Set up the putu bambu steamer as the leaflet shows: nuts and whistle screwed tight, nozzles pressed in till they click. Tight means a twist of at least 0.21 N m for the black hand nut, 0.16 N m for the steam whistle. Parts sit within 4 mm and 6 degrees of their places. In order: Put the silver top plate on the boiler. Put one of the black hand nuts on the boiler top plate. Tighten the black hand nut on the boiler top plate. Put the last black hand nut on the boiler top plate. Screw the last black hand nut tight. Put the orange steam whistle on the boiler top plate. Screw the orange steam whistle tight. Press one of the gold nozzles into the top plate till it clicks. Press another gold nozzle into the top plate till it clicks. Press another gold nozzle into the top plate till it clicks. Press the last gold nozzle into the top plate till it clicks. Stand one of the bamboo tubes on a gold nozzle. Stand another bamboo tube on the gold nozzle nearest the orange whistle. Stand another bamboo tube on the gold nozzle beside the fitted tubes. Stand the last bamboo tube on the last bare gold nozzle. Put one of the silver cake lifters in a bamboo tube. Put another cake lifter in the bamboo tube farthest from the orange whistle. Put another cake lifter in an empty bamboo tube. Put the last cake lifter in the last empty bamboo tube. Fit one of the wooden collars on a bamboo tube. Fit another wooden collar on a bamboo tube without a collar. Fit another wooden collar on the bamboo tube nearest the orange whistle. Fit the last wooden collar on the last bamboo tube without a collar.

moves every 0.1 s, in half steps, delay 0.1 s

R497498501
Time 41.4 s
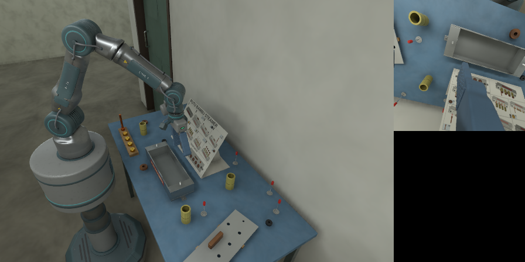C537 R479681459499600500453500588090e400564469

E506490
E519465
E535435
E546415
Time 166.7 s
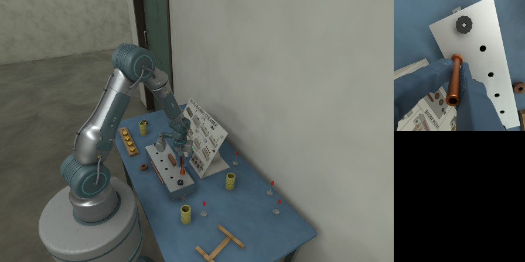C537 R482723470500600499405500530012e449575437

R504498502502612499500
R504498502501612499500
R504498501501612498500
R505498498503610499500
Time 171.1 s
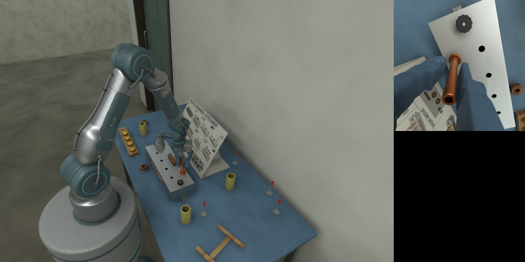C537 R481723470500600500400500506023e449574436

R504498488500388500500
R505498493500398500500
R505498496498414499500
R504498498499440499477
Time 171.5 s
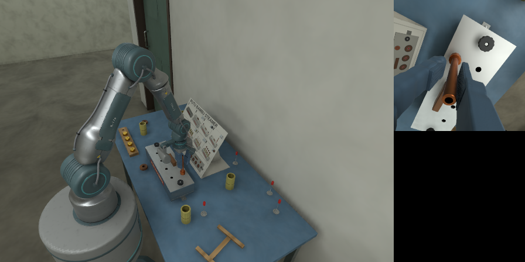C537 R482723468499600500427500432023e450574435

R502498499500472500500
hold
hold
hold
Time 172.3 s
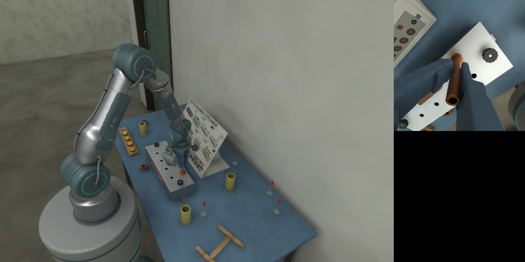C537 R482723468500600500444500417012e450574435

R500498503500592500500
R500498503500604500500
R501498503500608500500
R501498503500608500500
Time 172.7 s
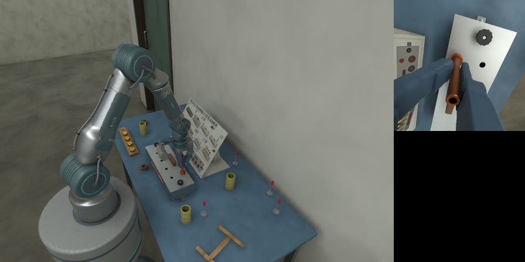C537 R482723469500600500406500467012e450575436

R502498502502608500500
R502498502502608500500
R504498501502608499500
R504498500502608499500
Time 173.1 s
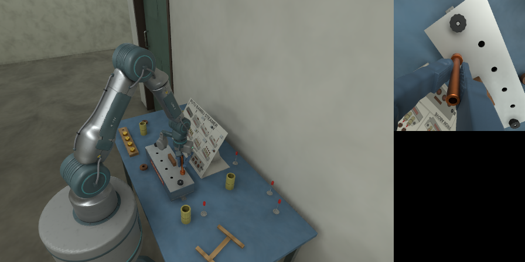C537 R482723470500600500411500545012e449575437

R504498499502608499500
R504496498501610498500
R505496496503610499500
R504496495502608501500
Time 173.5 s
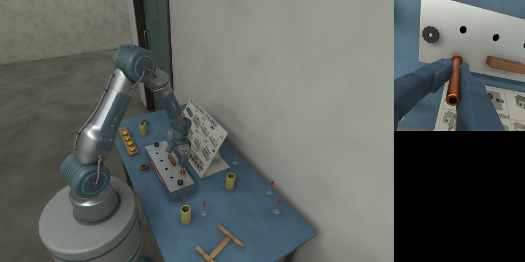C537 R483723471500600499471500596012e450575437

R503498494502608500500
R501498494502608500500
R502498493502608499500
R501498493502610499500
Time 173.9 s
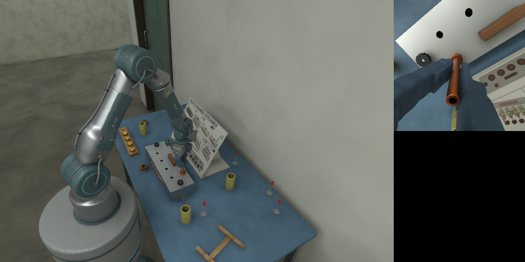C537 R484723471500600500548501587012e450575437

R501496492502612499500
R500498490501602498500
R498498490501586498500
R496498493501558498500
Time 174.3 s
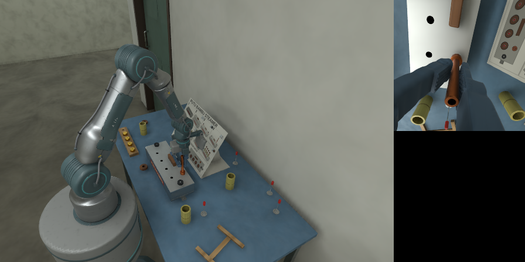C537 R485723470500600500596500527013e451575436

R497498494500528500500
hold
hold
R496498494500502498510
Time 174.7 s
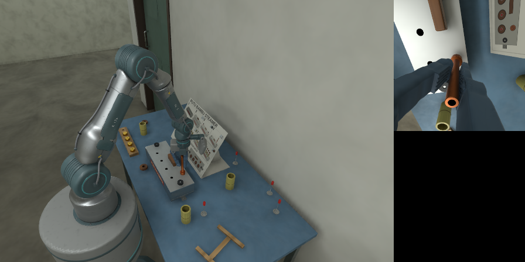C537 R485723470500600500600500501013e451575436

hold
hold
hold
hold
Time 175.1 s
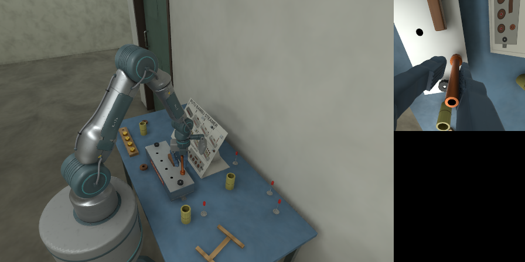C537 R485723470500600500600500500023e451575436

hold
R496496496
R498492496
R500486496
R500476496
R500462498
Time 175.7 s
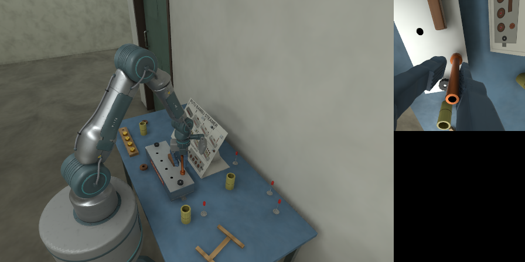C537 R485722469500600499600500500023e450575436

R500440498
R500422498
R498418498
R496428500500498500521
